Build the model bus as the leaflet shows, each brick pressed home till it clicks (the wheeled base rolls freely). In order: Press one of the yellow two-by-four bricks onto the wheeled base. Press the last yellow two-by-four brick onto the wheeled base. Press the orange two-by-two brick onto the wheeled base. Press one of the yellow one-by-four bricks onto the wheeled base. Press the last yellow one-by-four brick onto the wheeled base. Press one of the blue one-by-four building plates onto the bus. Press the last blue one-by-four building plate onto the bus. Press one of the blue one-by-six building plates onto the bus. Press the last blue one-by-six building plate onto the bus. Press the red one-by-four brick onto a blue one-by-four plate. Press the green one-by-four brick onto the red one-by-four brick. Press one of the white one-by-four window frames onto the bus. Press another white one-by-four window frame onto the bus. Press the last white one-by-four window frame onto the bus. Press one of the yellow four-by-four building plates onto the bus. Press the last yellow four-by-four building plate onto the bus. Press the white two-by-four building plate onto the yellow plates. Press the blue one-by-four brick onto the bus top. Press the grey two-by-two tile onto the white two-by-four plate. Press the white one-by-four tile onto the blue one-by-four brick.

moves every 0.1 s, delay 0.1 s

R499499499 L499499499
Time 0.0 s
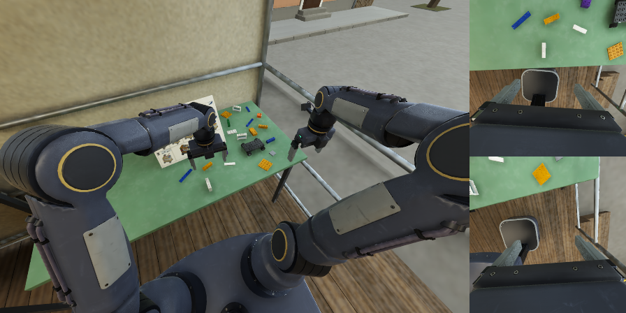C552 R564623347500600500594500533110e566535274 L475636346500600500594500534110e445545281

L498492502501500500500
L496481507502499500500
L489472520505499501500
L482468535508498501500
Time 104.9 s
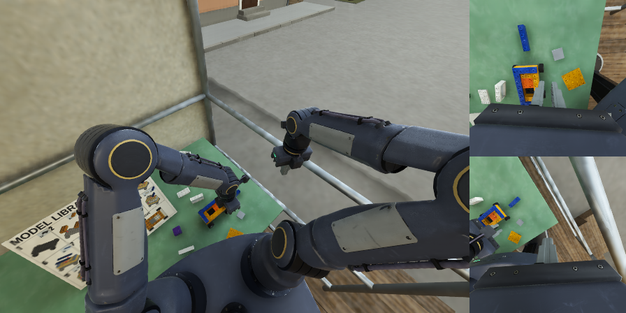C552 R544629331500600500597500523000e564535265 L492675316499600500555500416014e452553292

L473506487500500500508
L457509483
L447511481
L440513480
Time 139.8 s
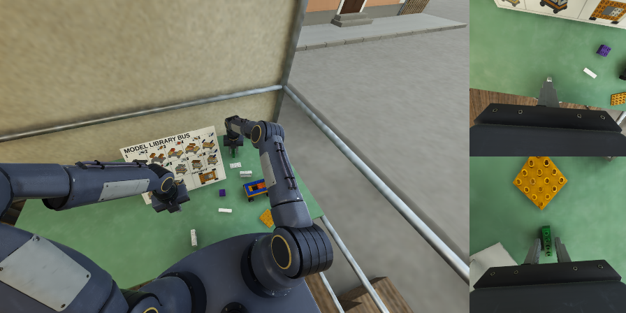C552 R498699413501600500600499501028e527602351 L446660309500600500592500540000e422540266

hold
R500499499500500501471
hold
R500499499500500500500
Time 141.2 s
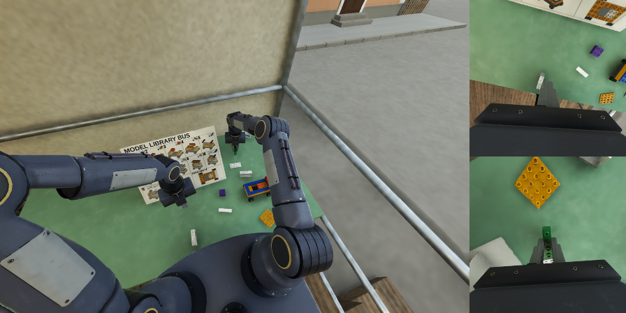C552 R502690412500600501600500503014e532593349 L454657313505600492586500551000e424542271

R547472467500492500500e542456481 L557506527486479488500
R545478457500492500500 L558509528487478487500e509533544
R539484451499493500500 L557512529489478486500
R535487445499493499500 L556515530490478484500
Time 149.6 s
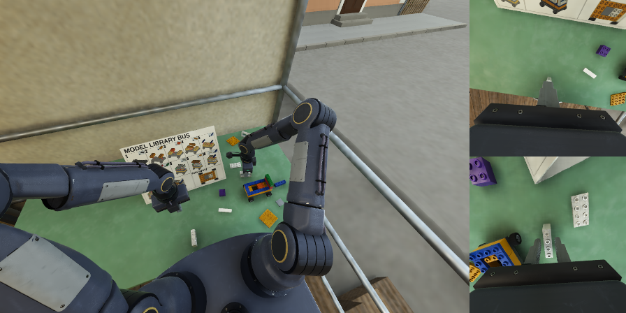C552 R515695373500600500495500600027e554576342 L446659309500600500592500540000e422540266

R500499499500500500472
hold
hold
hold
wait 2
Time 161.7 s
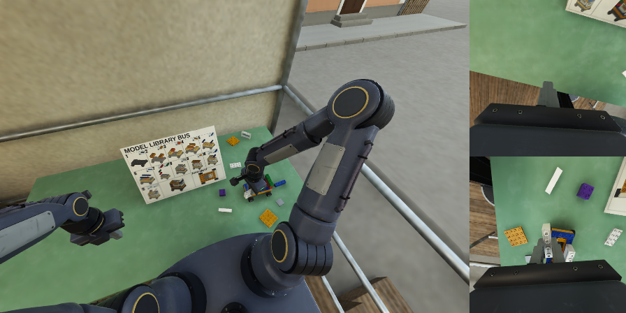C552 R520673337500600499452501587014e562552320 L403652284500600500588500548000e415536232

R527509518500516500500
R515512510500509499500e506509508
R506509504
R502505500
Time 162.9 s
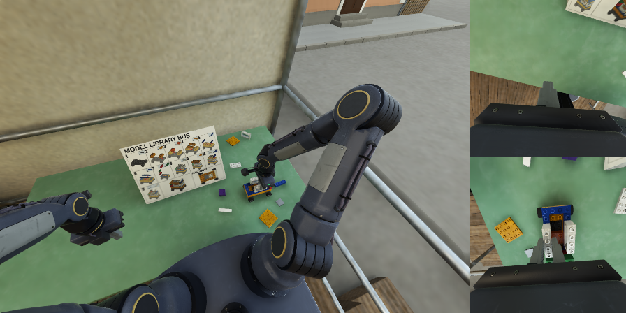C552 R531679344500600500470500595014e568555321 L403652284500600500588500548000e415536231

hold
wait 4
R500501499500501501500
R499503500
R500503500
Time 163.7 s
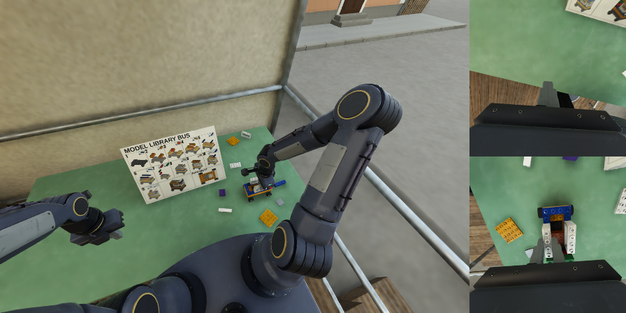C552 R530679344500600500471500596014e568555321 L403652284500600500588500548000e415536231

R500503499
R501504498
R501505498
R501505498
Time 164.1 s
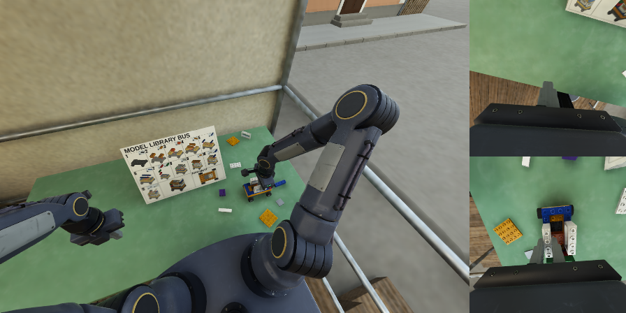C552 R530680344500600500471500596014e568556322 L403652284500600500588500548000e415536232

hold
hold
hold
R501504498
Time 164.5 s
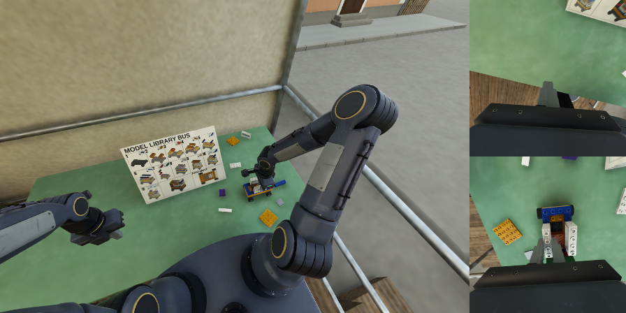C552 R530681344499600500471500596014e567556322 L403652284500600500588500548000e415536232

R501506498
hold
hold
hold
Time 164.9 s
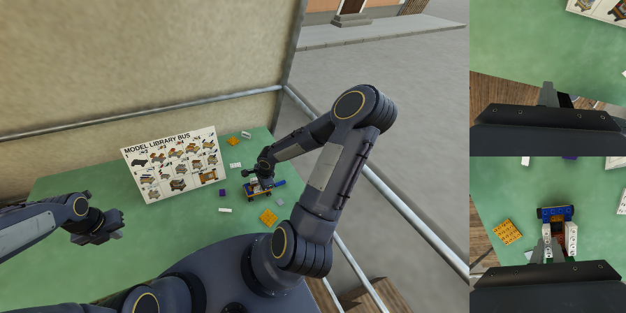C552 R530681344500600500471500596014e567556323 L403652284500600500588500548000e415536232

hold
R501502499
R500500499500501500510
R500499499500501500505
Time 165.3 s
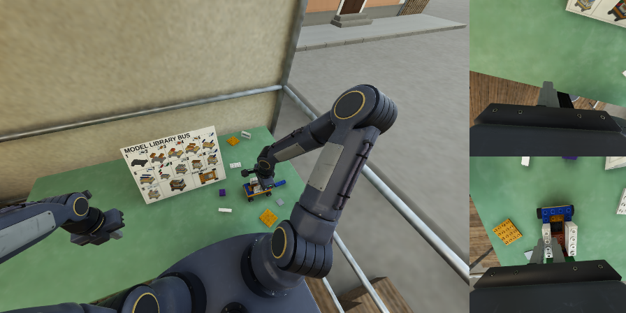C552 R530681344500600500471500596014e567556322 L403652284500600500588500548000e415536232

R500499499500500500500
hold
hold
hold
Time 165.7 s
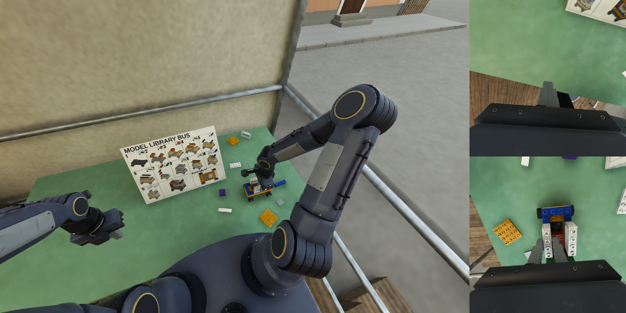C552 R530681344500600500471500596019e567556322 L403651284500600500588500548000e415536231

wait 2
R500486499
R500470499
R500456499
R501447500
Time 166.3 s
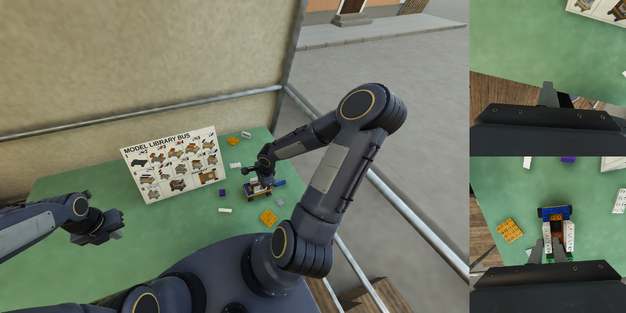C552 R530675344500600500471500596019e568553317 L403651284500600500588500548000e415536231

R500441500
R500440499
R500440499
R500441500
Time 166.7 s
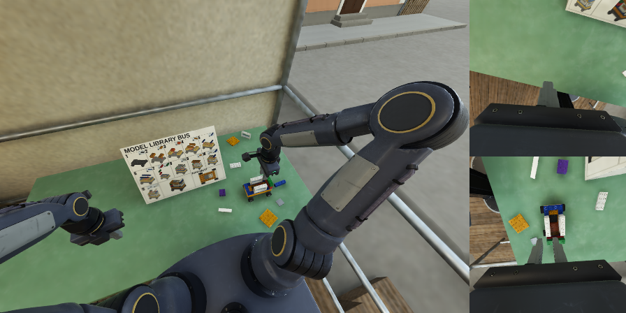C552 R530651344500600501471499596019e569542298 L403652284500600500588500548000e415536232

R500447500
R500456499
R500469499
R501482499
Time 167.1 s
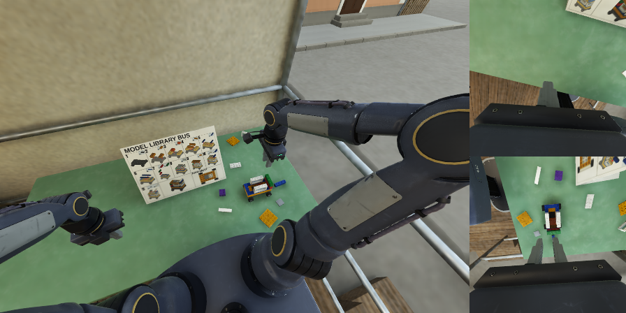C552 R530629344500600501471499596019e567537283 L403652284500600500588500548000e415536232

R501493499
hold
hold
hold
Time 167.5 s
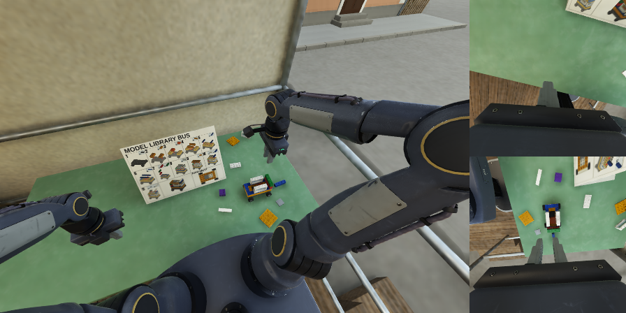C552 R530624344500600500471500596019e567536281 L403652284500600500588500548000e415536232

hold
B500500498
B501500491
B503499481
B506499471
B507499462
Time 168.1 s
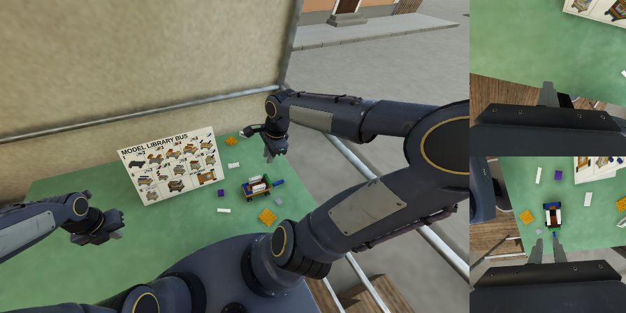C552 R530624344500600500471500596019e567536281 L403652284500600500588500548000e415536232

B508499452
B510499444
B511499438
B512498431
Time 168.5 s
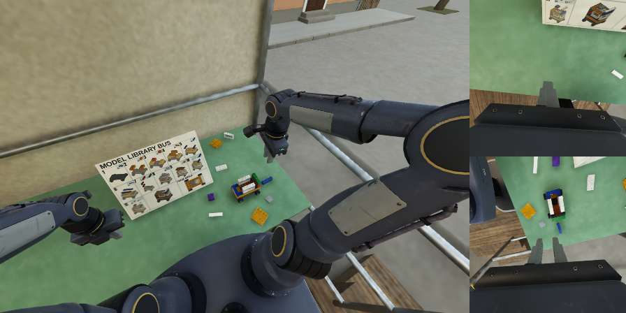C552 R530624344500600500471500596019e567536281 L403651284500600500588500548000e415536232

B513498425
B514498421
B514497419
B514497418
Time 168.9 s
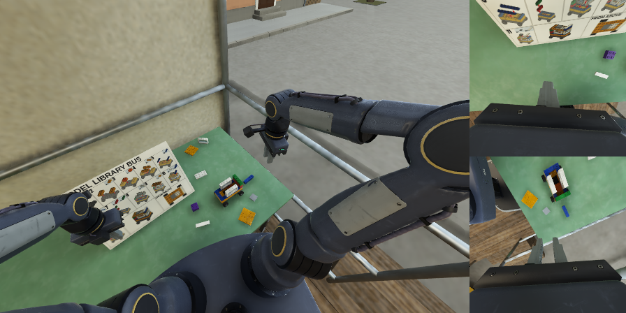C552 R530624344500600500471500596019e567536281 L403652284500600500588500548000e415536232

B515497417
B515498417
B514498421
B513498425
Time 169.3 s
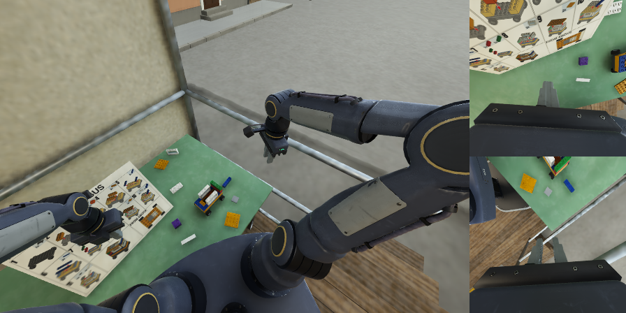C552 R530624344500600500471500596019e567536281 L403652284500600500588500548000e415536232

B512498431
B511498435
B509498444
R500499499 B508499450
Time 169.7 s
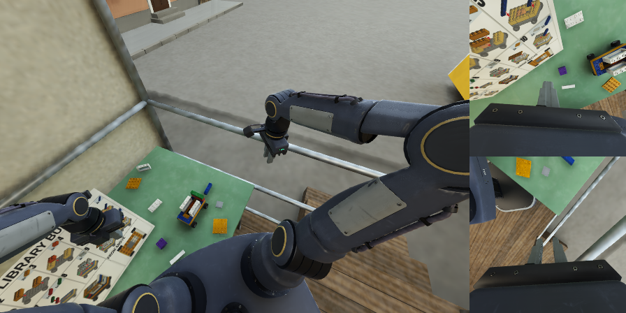C552 R530625344500600500471500596019e567536281 L403652284500600500588500548000e415536231

B507499459
B506499470
B504500479
B502500489
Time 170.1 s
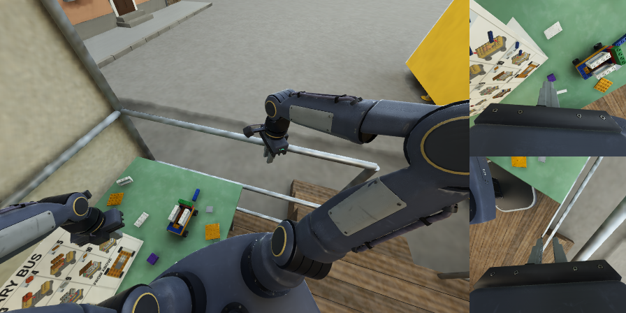C552 R530624344500600500471500596019e567536281 L403652284500600500588500548000e415536232

hold
hold
hold
L501499500500499500500
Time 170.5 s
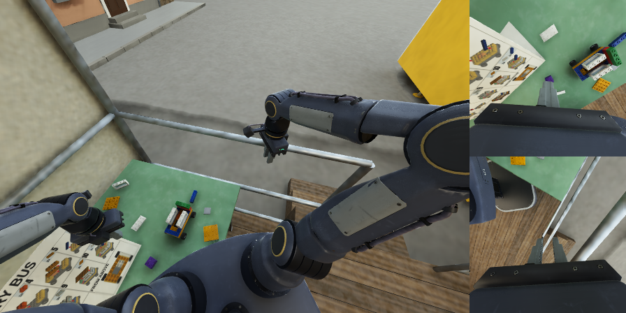C552 R530624344500600500471500596019e567536281 L403651284500600500588500548000e415536232

L505495502500493500500
L509493507500485500528
L508498517500474500500
L502506527500466500500
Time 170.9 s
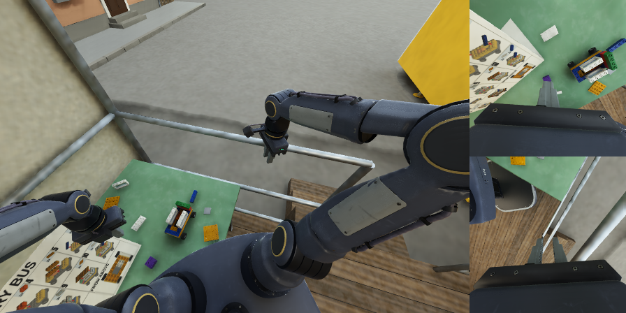C552 R530624344500600500471500596019e567536281 L405650286500600500582500557000e415536231

L489513539500462500500
L477517547500463500500
L468518551501467500500
L463518549501472500500
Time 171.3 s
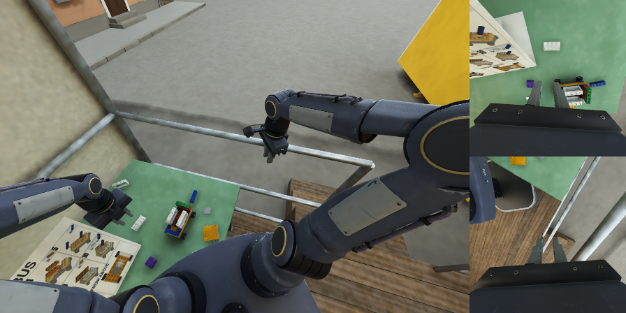C552 R530624344500600500471500596019e567536281 L401655301500600499544501590028e411539249

L460517546501476500500
L458518545501478501500
L457518545501480501500
L457518544501482501500
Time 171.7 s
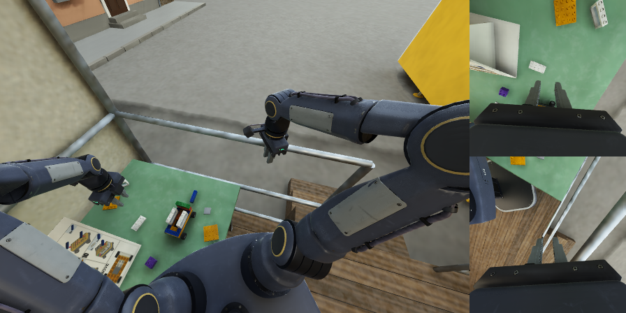C552 R530624344500600500471500596019e567536281 L385663322501600500507500600028e406549270

L456519543500484500500
L456520543500485500500
L457522541501485501500
L457525540501486501500
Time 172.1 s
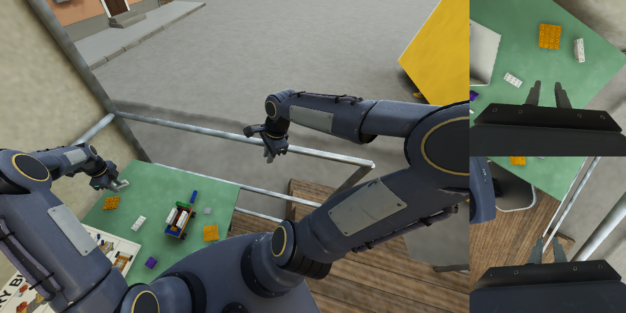C552 R530624344500600500471500596019e567536280 L367671340501600499482501598028e399566286

L461528535501488501500
L469529528501491501500
L480527517501495500500
L491521507501498500500
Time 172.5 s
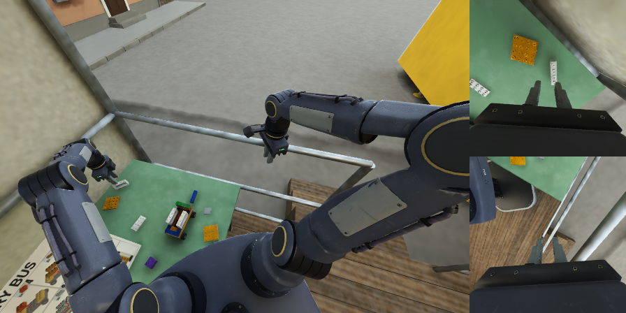C552 R530624343500600500471500596019e567536280 L351683356500600499465501594028e394593298

L496512501
hold
hold
hold
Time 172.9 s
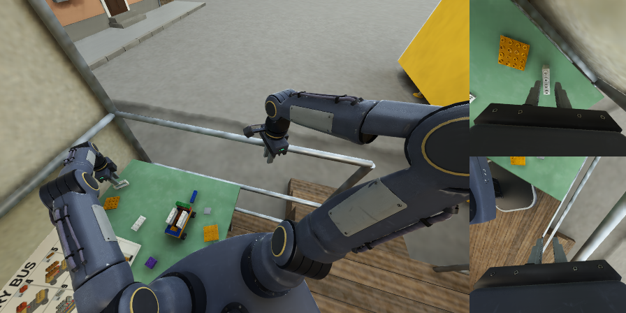C552 R530624343500600500471500596019e567536280 L349689358501600500463500593028e392601299

L501480499
L501465499
L501467499503497502500
L501487497506493503500
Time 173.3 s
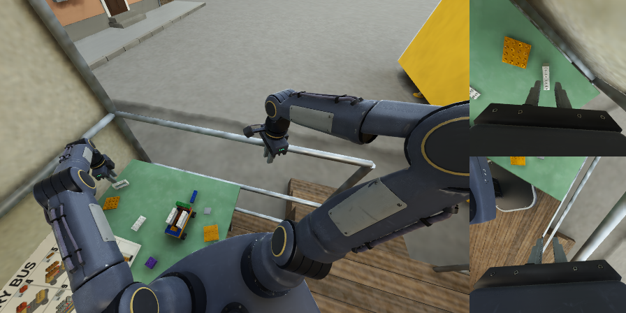C552 R530624343500600500471500596019e567536280 L349682358500600500463500593028e393596298

L501509498507492503500
L501524498507493503500
L500526498505496502500
L500518499502498501500
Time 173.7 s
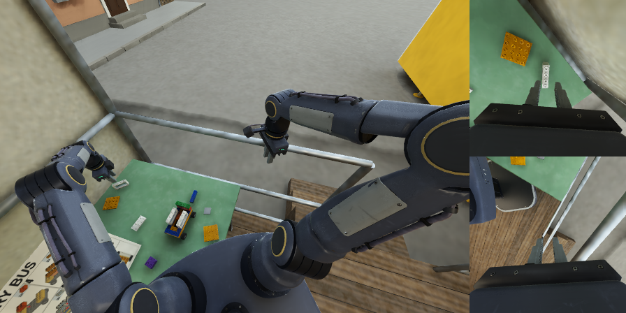C552 R530624344500600500471500596019e567536280 L349684357495599509454490588028e393589296

L501508499
hold
hold
hold
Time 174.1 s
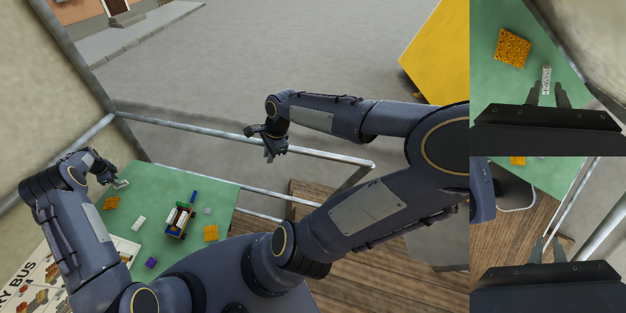C552 R530624343500600500471500596019e567536280 L349689357494599511453488587028e393591297

L501507500
L501514500
L500515499
L500510499
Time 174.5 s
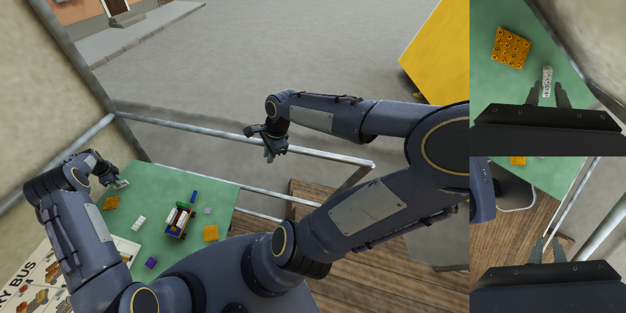C552 R530624343500600500471500596019e567536280 L349693357495599510453488587028e393593297

hold
L500501499
hold
L500499499500500500472
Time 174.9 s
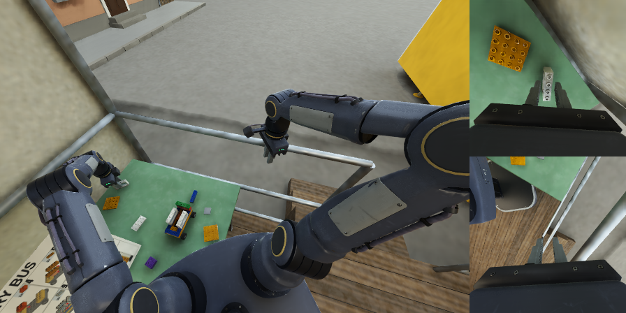C552 R530624343500600500471500596019e567536280 L349695357494599511453488587028e392595298

hold
hold
hold
hold
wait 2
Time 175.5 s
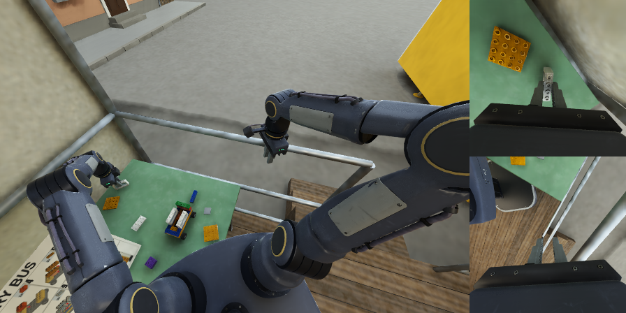C552 R530624343500600500471500596019e567536280 L349695357495599511453488587015e392595298

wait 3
R490496496499497502500 L505487496
R477494493499493504480 L511474491500501500500
R461498489498487507500 L524466481500502500500
R449505486496483510500 L537467470499504500500
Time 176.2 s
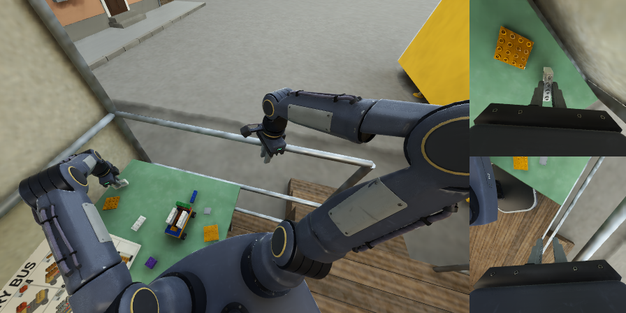C552 R526623342497600499467500594019e567536281 L351690356494599511453488587015e394589296

R442511484494482511500 L545469465499505500500e517444476
R441514484494482510500 L548473462499505499500
R442517484493482510500 L549476461499505499500
R443518484493482510500 L549477461498505499500
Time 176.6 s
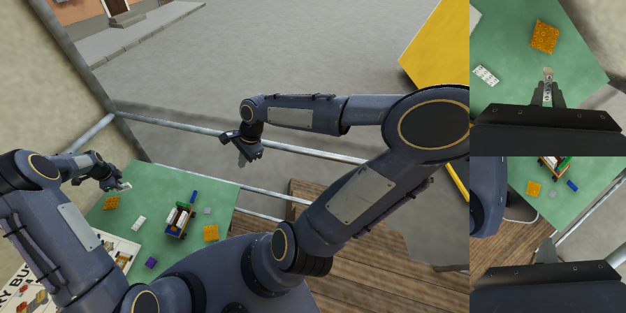C552 R502627337485598489444500583000e566540295 L368677342495599511459488590015e401565287

R444521483492482509500 L550478461498506499500
R443523483492482508500 L550479459498506500500
R445526483492482508500 L551480459499507500500
R448528484492483507500 L551480460499507499500
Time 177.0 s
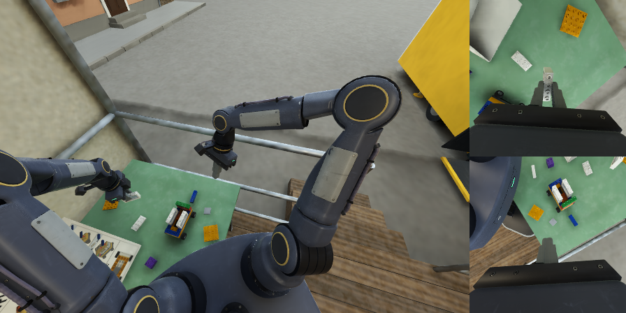C552 R478636330478594473424501565000e558549318 L389668326496599510466489593015e411549274

R450531485492484506500 L550480461498507499500
R452534485492484505500 L551480460498508499500
R457538487492486505500 L550481461498509499500
R462542488493488504500 L551481460498510500500
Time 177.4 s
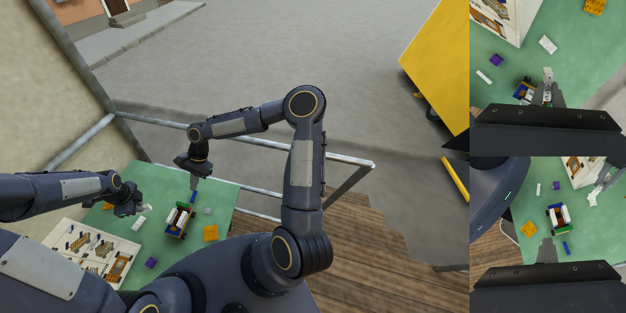C552 R457649324479588456410501544000e540566337 L410660309498600509476491597015e420538258

R471544491495490503500 L552481461497511500500
R481540494497494502500 L550482463497513500500
R490533497498497501500 L544487471496521500500
R497523498 L533498482495526500500
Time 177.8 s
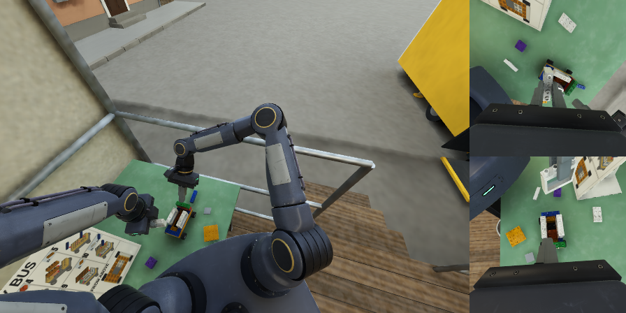C552 R444667320483582446405500530000e524584345 L431652293499600507493493599015e422534239

R500512500 L511520501495524500500
L490541516497517500500
R500500501 L484551518498510500500e506516575
L488550512500505500500e503522569
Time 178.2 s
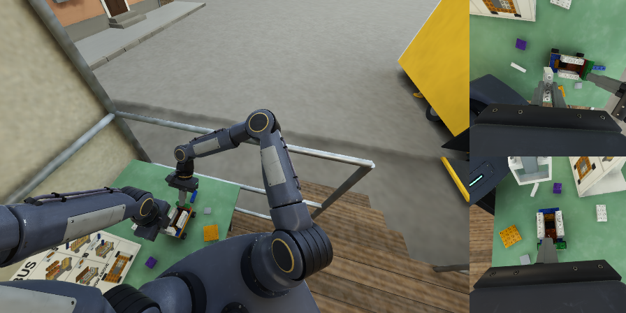C552 R443673320483582445404500529000e522589347 L437659292500600500525500597015e426534252

L494538505501502500500
L498527501
L500516500
L500507500
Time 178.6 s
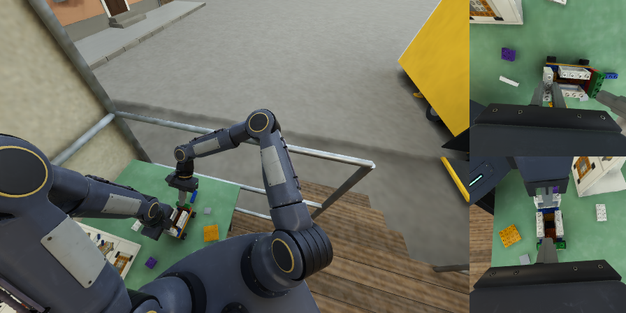C552 R443673320483582445404500529000e522589346 L434677295500600500529500596015e428543274

L500502500
hold
hold
hold
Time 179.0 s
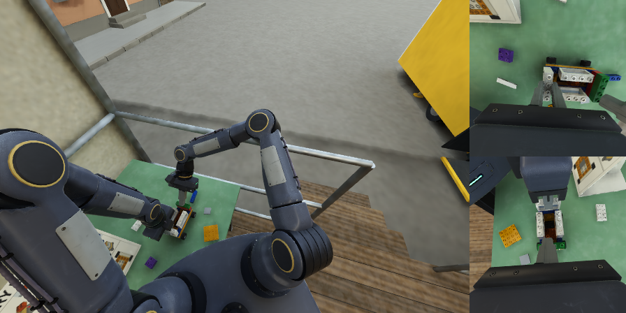C552 R443673320483582445404500530000e522589346 L433679295500600500529500596015e429544277

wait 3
R501502499 L501500499502500500500
R502504499 L501501499503500499500
R502505498
R501504499 L500501499
R500503499 L500502499501500500500
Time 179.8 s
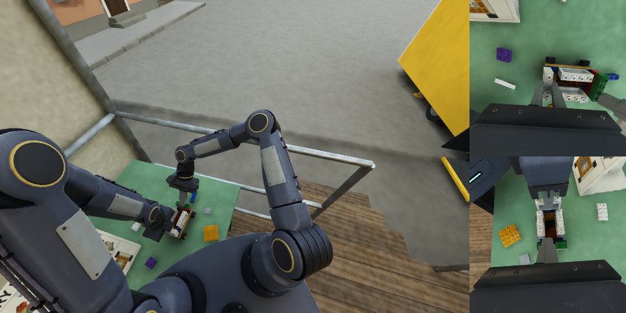C552 R443674319483582445404500530000e522589347 L434679295501600503529497596015e428544277

R500502499 L500503499
R500501499 L500505498
R501501499 L500506498
L500506499
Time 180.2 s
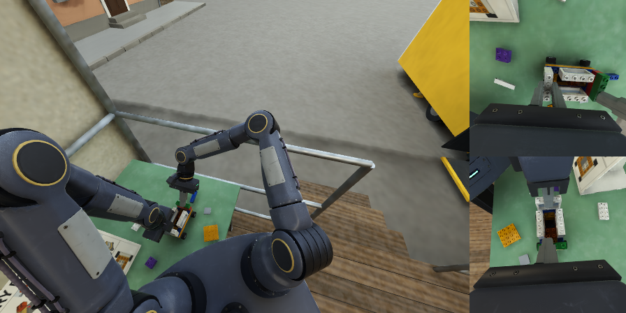C552 R443676320483582445404500530000e521590347 L433680295501600504529496596015e428544278

hold
hold
hold
R500501498
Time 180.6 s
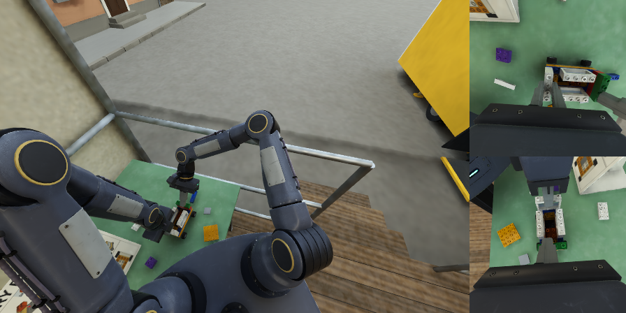C552 R443676320483582445404500530000e522590347 L433680295501600504529496596015e428544278

hold
R501501499 L500502500
R501501500 L500499500
L500497500
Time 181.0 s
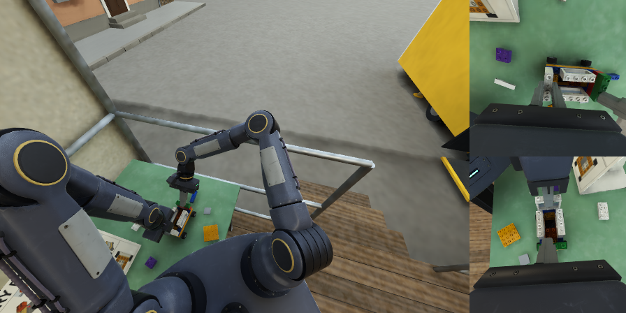C552 R443675320483582445404500530000e522590347 L433680295501600504529496596015e428544278

L501497499
L501499499
L501501499
L500502499
